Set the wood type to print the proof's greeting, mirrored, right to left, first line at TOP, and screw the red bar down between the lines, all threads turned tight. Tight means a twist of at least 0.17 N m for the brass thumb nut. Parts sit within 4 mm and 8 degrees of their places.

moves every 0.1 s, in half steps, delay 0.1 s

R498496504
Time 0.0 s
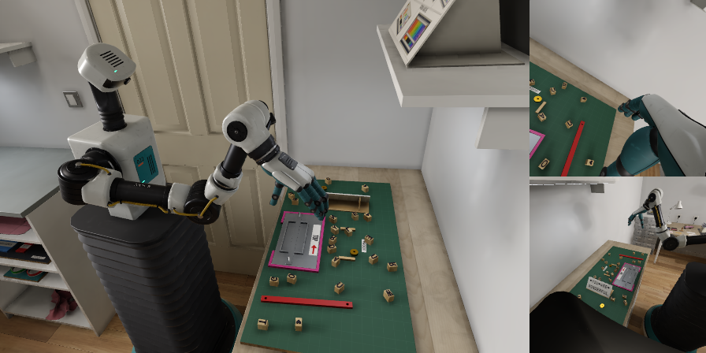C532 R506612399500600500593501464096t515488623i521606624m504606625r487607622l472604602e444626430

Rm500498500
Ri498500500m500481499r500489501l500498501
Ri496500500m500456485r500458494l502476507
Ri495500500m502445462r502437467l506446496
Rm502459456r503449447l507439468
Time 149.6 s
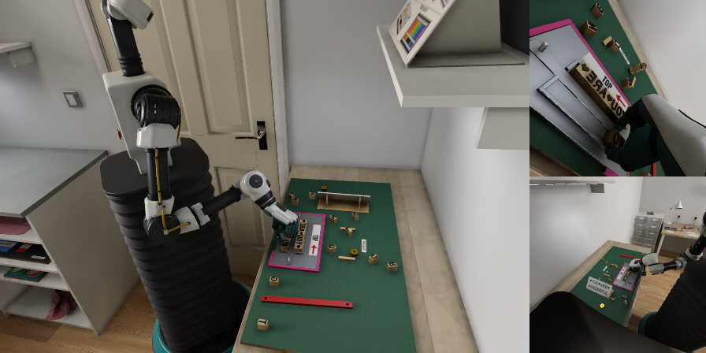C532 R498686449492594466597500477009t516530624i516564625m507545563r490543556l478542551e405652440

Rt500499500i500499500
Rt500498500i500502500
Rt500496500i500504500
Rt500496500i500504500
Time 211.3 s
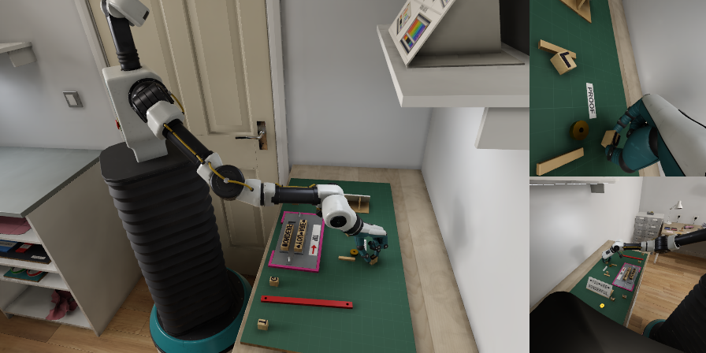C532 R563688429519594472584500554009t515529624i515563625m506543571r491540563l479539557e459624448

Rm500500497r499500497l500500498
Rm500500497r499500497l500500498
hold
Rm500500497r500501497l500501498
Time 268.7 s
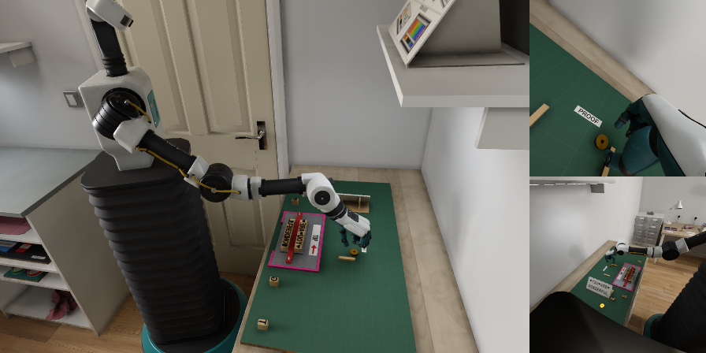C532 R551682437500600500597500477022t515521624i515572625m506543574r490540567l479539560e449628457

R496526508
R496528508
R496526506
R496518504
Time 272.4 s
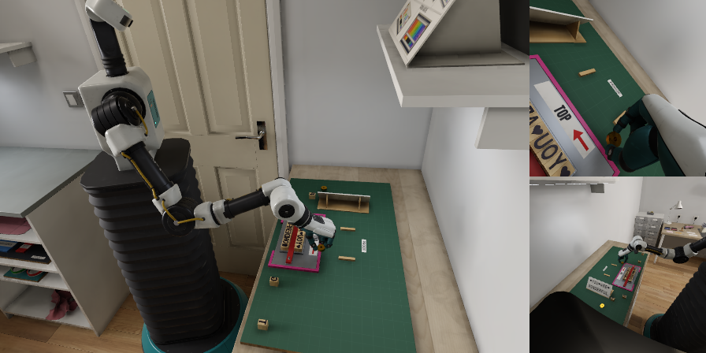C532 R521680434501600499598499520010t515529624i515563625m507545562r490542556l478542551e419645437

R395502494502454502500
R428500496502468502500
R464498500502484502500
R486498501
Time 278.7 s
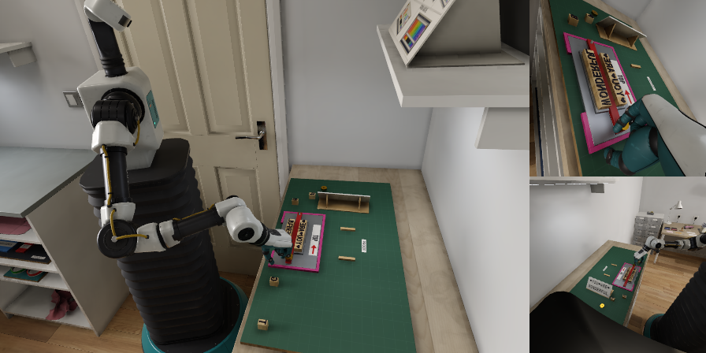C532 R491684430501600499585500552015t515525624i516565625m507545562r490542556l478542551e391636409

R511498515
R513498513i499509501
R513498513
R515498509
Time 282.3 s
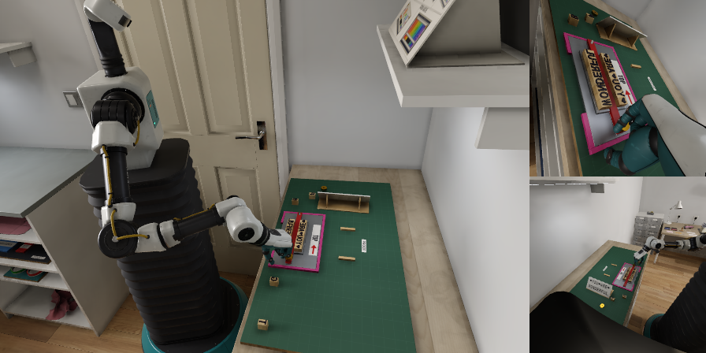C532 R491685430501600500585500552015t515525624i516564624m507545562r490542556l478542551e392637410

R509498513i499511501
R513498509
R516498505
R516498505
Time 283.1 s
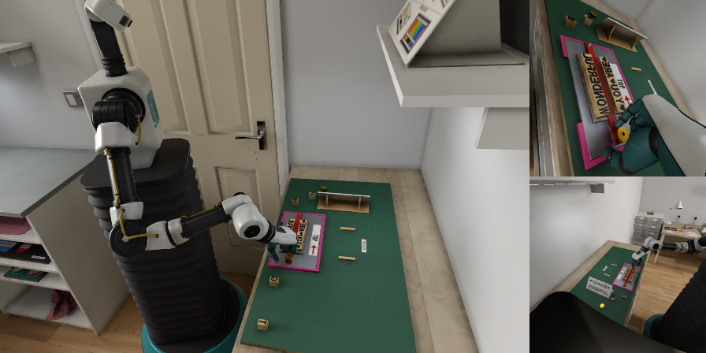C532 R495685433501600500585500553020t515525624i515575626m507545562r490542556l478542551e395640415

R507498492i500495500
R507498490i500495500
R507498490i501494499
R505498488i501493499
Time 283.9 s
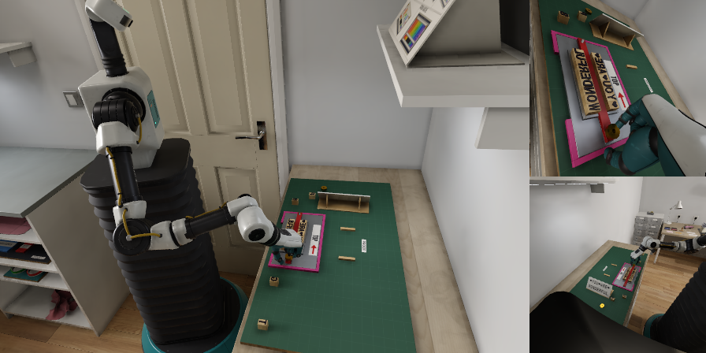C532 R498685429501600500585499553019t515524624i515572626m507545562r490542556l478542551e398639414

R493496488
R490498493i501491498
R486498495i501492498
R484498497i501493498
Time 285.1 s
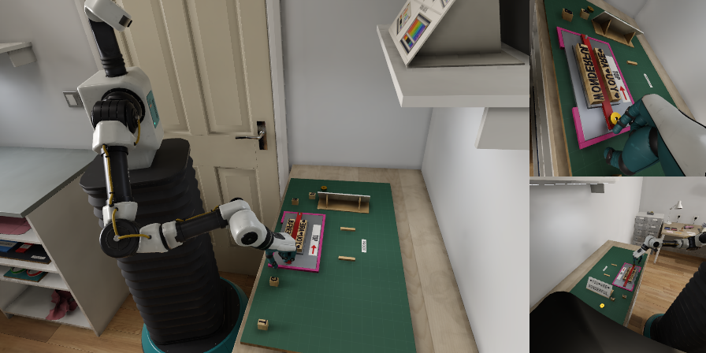C532 R493685426501600499585500552014t515525624i516562624m507545562r490542556l478542551e393635408

R493500516i500506501
R495500518i499507501
R497500518i499508501
R499500518i499509502
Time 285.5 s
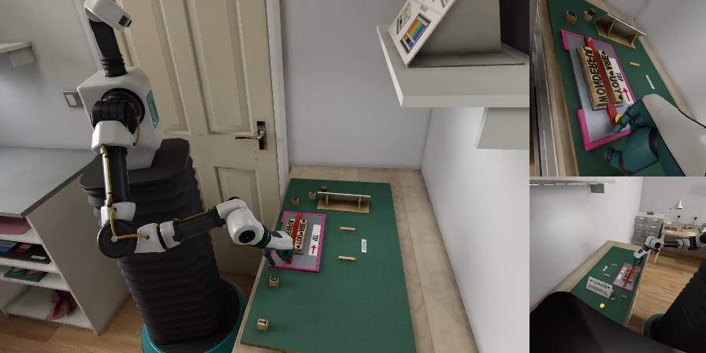C532 R491685428501600499585500552014t515525624i516563624m507545562r490542556l478542551e392635409

R501500518i499509502
R503498518i499510502
R507498516i499511501
R511498513
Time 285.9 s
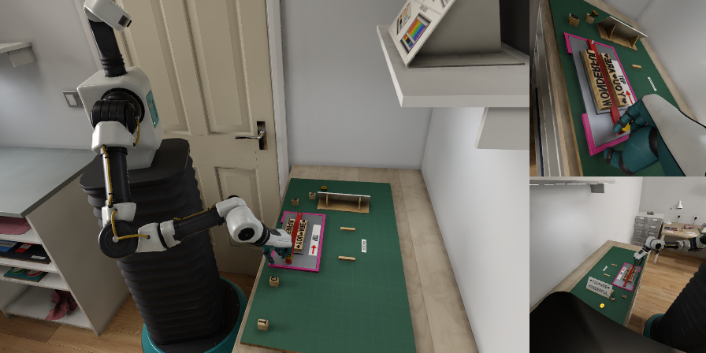C532 R491685431501600500585500552015t515525624i516564625m507545562r490542556l478542551e392637411

R513498513i499510501
R515498511i499509501
R515498509
R512498503i499503500
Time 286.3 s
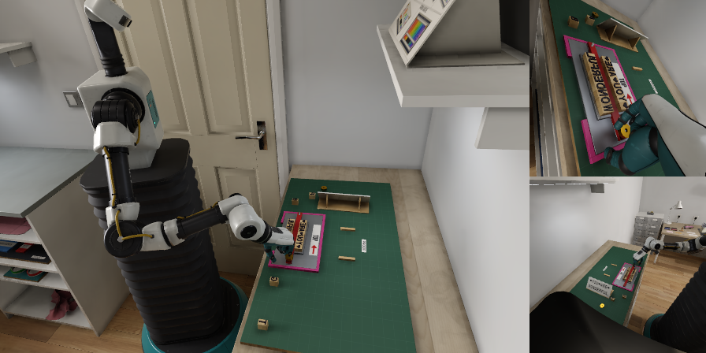C532 R493685433501600500585500553019t515525624i515572626m507545562r490542556l478542551e393639413

R512498499i499499500
R510496497i500494500m500499504r500498502l500499501
R510496497i500493499
R512496495i500493499r500499502
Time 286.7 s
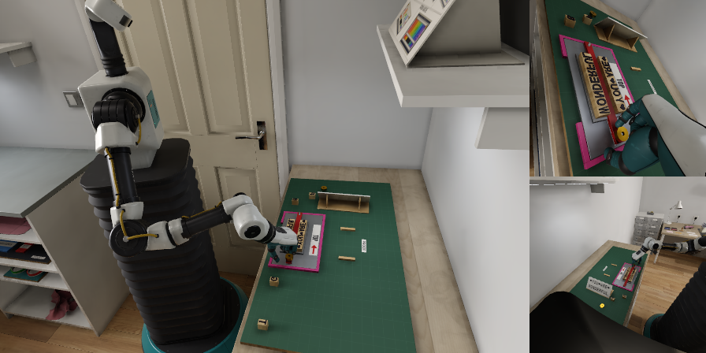C532 R495685433501600500585500553020t515524624i515574626m507545563r490542556l478542551e396640415

R509498491i500493499l501500501
R507498488r500501501l501500501
R503498484i500493499l500500501
R503498484l500500501
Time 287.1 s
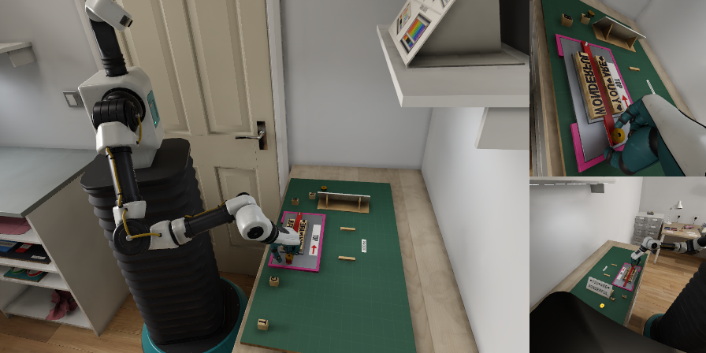C532 R497685432501600500585499553019t515524624i515572626m507544566r490541558l478541552e397640415

R501498484i500491498
R501498486i501490498
R497498486i501489498
R491498489i502489498
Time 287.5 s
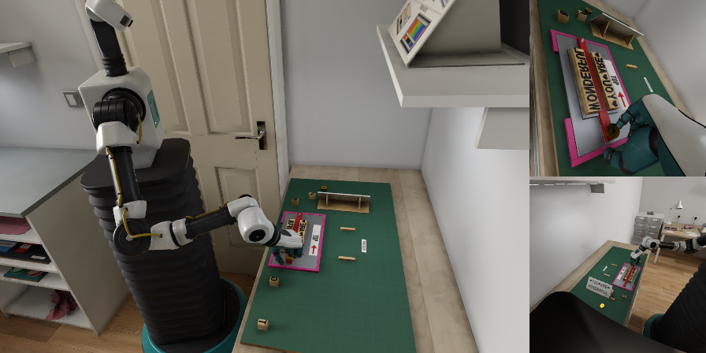C532 R498685429501600500585499553018t515524624i514572626m507544566r490541559l478541553e398639414

R487498489
R485498491i502490498
R486498493
R484496499
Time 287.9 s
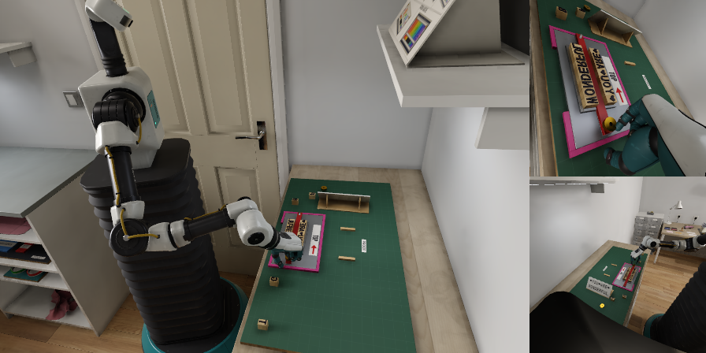C532 R497685426501600500585499552017t515524624i515568625m507544566r490541559l478541553e397637412

R484496505
R483496509i501497499
R483498509i500499500
R485498509i500502501
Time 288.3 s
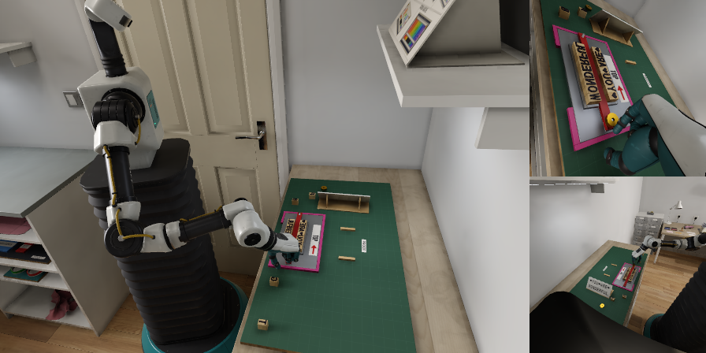C532 R495685426501600499585500552013t515525624i516561624m507544566r490541559l478541553e395636410

R487498509i500504501
R489500511i500505501
R491500515i500505501
R493500516i500506501
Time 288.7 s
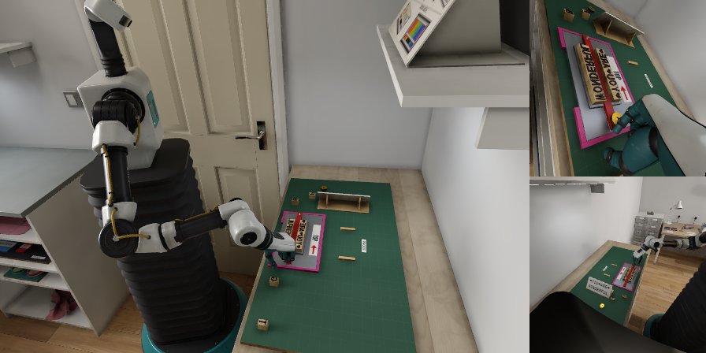C532 R493685426501600499585500552014t515525624i516562624m507544566r490541559l478541553e393635408

R493500518i500507501
R493500518i499508502
R495500518i499509502
R501500516i499509502
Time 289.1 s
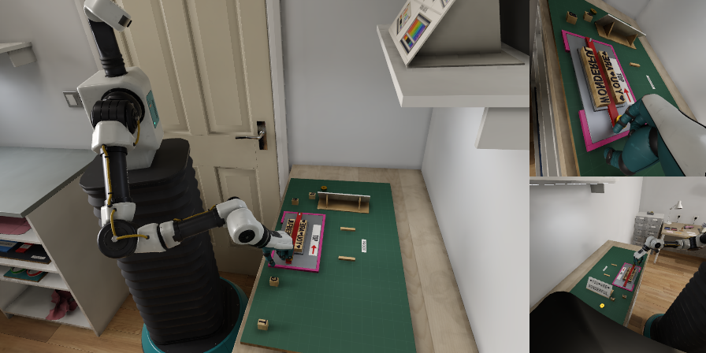C532 R491685429501600500585500552014t515525624i516564624m507544566r490541559l478541553e392636409

R505500516i499509501
R509498517i499509501
R509498517i499510501
R511498515i499510501
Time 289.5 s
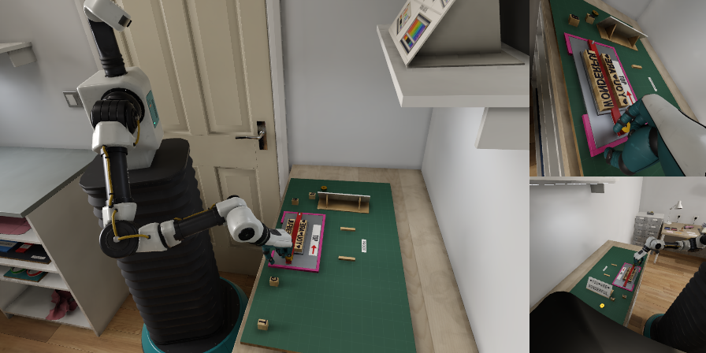C532 R491685431501600500585500552015t515525624i516565625m507544566r490541559l478541553e392638411

R513498511
R514498505i499506501
R514498501i499503501
R512498501i500495500
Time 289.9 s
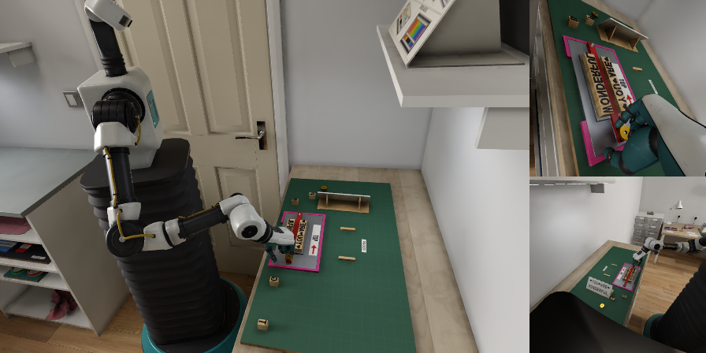C532 R493685433501600500585500553020t515525624i515575626m507544566r490541559l478541553e394640414

R512498501i500494499
R510498497i500493499
R509498491i500495499
R507496488i500496499
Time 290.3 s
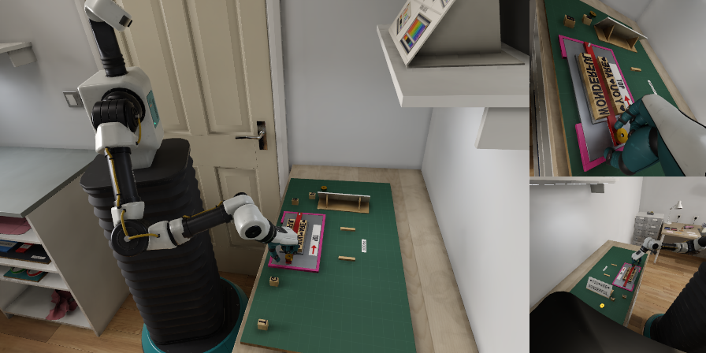C532 R495685433501600500585499553018t515524624i515571626m507544566r490541559l478541553e396641416

R507496486i500495499
R507498486
R505498486i500492499
R501498486
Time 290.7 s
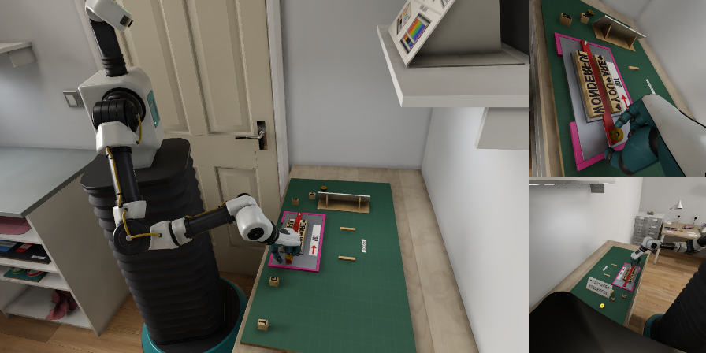C532 R497685431501600500585499553019t515524624i515572626m507544566r490541559l478541553e398640415

R497496486i500491498
R495496486i500490498
R493498488i501489498
R493498488
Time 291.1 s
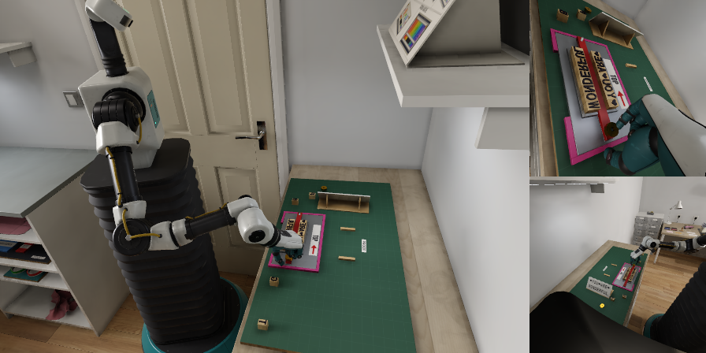C532 R498685429501600500585499553018t515524624i514572626m507544566r490541559l478541553e398639414

R489498491i501489498
R486498495i501490498
R482496501i501492498
R482496503
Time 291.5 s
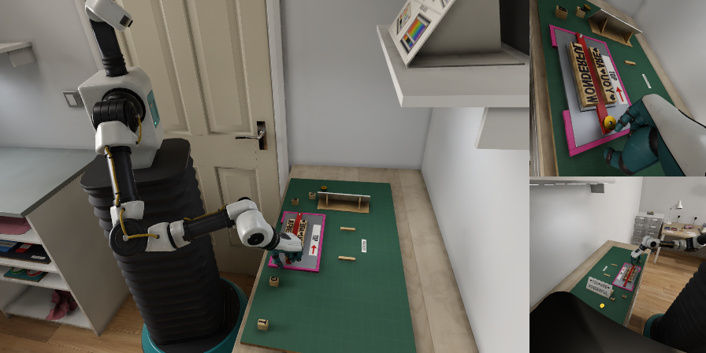C532 R497685426501600499585500552016t515524624i515566625m507544566r490541559l478541553e397637411

R482496503i501497499
R484498505i500499500
R487498509i500501500
R489498511i500503501
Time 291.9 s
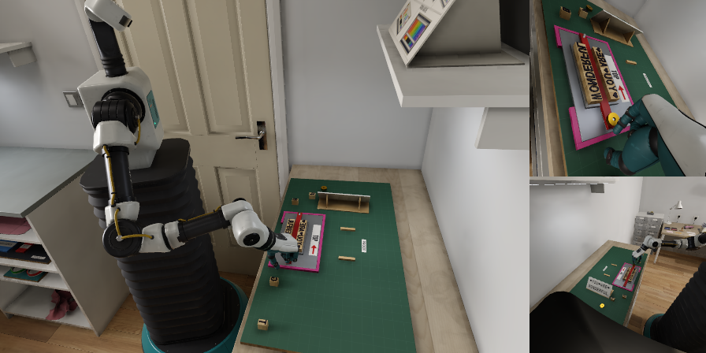C532 R494685426501600499585500552013t515525624i516561624m507544566r490541559l478541553e395635409

R489498513i500504501
R489498515i500506501
R489498515i500507501
R491500517i499507501
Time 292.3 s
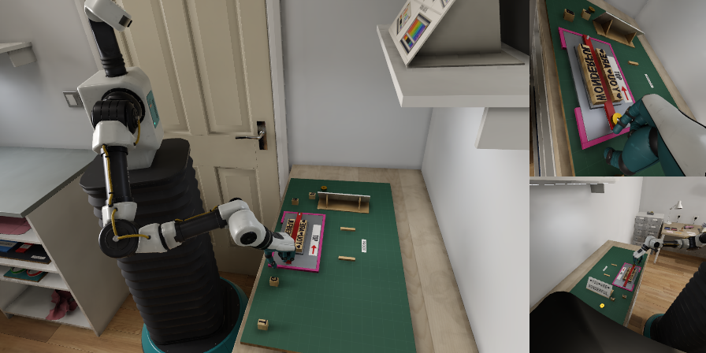C532 R492685427501600499585500552014t515525624i516562624m507544566r490541559l478541553e393635408

R495500516i499508502
R499500518i499508502
R501498518i499509502
R503498520
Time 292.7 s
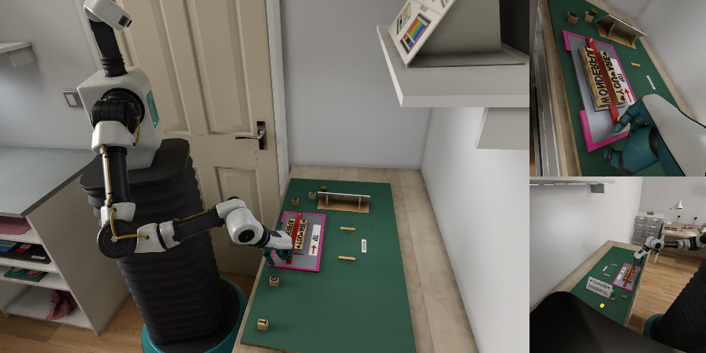C532 R491685429501600499585500552015t515525624i515564624m507544566r490541559l478541553e392636409

R505498520i500510502
R507498518
R511498513i499511502
R515498511i499511501
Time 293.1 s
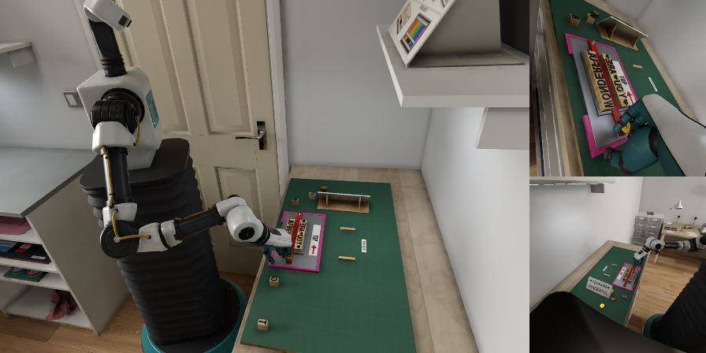C532 R491685431500600499585500552015t515525624i516566625m507544566r490541559l478541553e392638412

R515498509i499505500
R514498507i499503500
R512498503i499500500
R510498499i500496499m500500501r500500501l500499501
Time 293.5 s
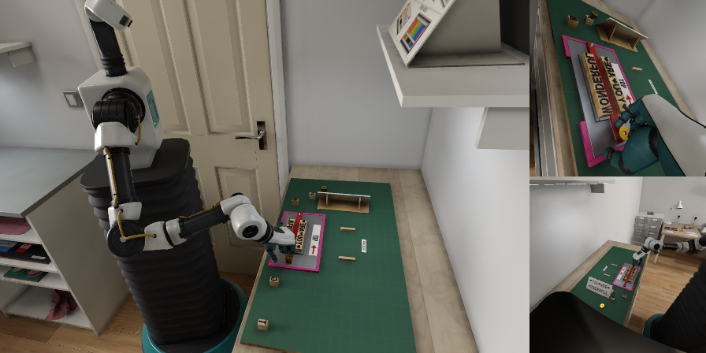C532 R494685433501600500585500553020t515525624i515575626m507544566r490541559l478541553e394640415

R510498495i500495499
R510498493i500494499
R509496491
R509496489i500495499
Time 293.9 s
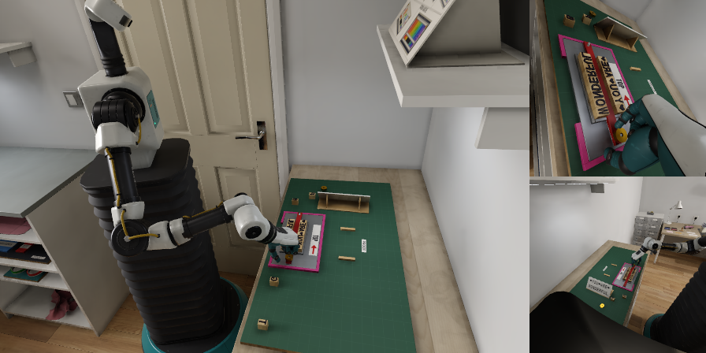C532 R496685433501600500585499553019t515524624i515572625m507544567r490541560l478540554e396640416

R509496485
R507498482i499495499
R505496480i499494499
R503496478
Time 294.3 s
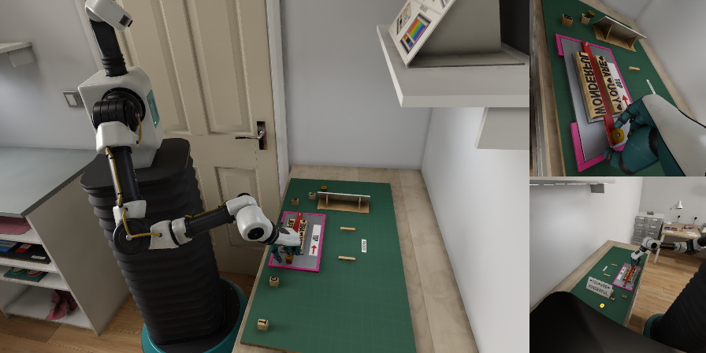C532 R497685432500600501585499553019t515524624i516572625m507544567r490541560l478540554e398640415

R501498484i500490499
R497498486
R493496490i501490499
R488496495
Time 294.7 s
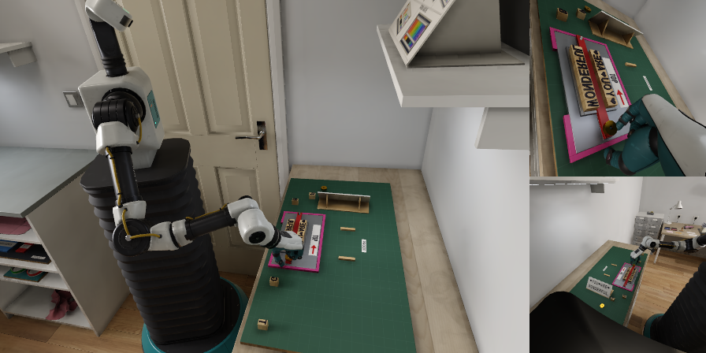C532 R498685428501600500585499553017t515524624i514569626m507544567r490541560l478540554e398638413

R486498497
R484498495i501492498
R484498495i501491498
R482498501i501491498
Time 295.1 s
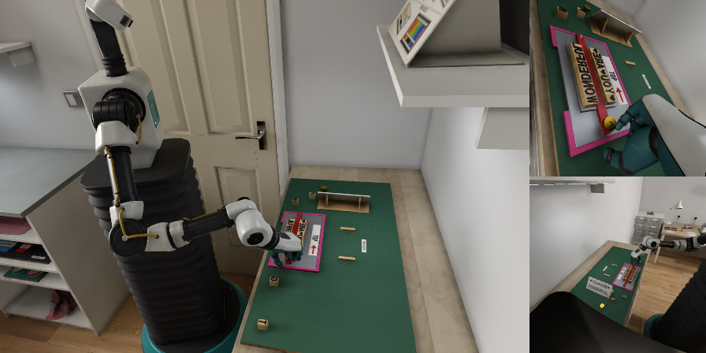C532 R497685426501600499585500552017t515524624i514569626m507544567r490541560l478540554e397637411

R484496507i500499499
R485498511i500501500
R487498509i500504501
R489498509i500505501
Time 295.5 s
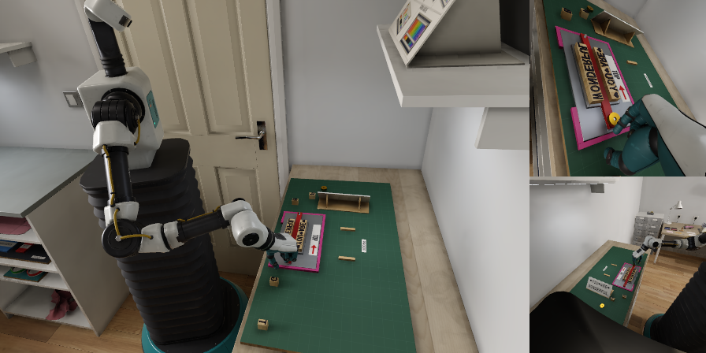C532 R494685426501600500585500552013t515525624i516562624m507544567r490541560l478540554e394635409

R489498511i500505501
R493498514i500506501
R495498516i500506501
R497500518i499507501
